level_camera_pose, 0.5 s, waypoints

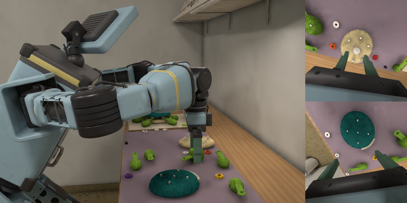R 115 302 772, 0 100 -1, 6 1 100, 110. L 176 333 1159, 0 100 0, -13 0 99, 44. Base. Camera 440, -1 19 98, 100 3 0
R529576443500600499506501600110 L544583540500600500487500599044 B500500500

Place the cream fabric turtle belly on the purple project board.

L545596541500600500487500599044
